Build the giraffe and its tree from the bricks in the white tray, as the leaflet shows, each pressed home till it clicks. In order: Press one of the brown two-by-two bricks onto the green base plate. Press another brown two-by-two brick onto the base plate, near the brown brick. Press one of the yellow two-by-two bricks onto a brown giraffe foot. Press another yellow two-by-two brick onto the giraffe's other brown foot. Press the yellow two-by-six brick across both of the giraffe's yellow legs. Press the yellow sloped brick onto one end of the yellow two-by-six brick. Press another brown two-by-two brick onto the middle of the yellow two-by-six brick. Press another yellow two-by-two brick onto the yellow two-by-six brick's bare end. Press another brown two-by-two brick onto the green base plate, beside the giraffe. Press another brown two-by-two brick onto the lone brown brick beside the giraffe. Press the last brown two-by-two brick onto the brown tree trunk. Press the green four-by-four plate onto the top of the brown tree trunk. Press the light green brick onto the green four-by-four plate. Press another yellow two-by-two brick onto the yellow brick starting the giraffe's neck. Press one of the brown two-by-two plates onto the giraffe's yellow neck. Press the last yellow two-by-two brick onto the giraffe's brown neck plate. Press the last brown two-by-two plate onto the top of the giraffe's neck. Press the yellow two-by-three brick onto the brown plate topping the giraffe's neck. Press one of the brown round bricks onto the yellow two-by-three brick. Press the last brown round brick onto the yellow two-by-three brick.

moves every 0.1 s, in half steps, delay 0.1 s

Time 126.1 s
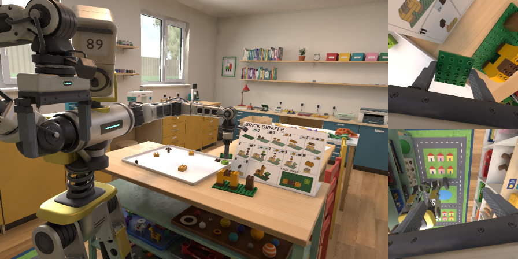C512 R438534370500600500466500406110e368494378 L544598565500600500483500401063e475543592

L558492412499522497500
L556498411500520500500
L555508413500518500500
L552518418501518498500
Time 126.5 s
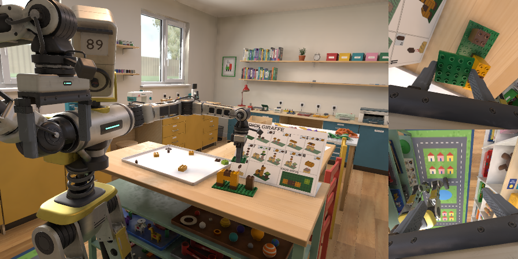C512 R438534370500600500466500406110e368494378 L557597545500600500467500405063e490539578

L546524428501518498500
L532526449498512499500
L520526470498506499500
L510516487
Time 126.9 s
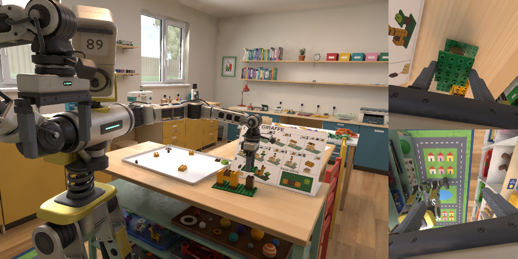C512 R439534369500600500466500406110e368494378 L566602532500600500457500410063e500540564

hold
L500500500
hold
L499502502
L499512502
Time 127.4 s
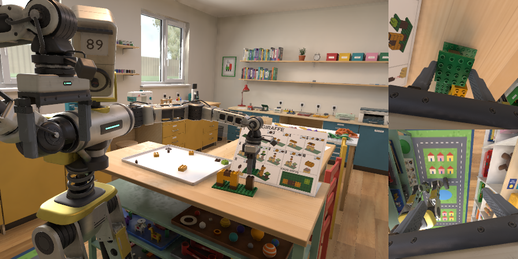C512 R438534370500600500466500406110e368494378 L566604531500600500457500410063e501541562

L500522500
L500522500
L500516500
L500512500
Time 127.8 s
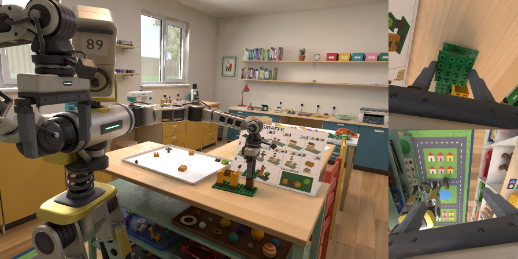C512 R438534370500600500466500406110e368494378 L566608531500600500457500410063e502543561

L500510500
L500512500
L500514500
L500518500
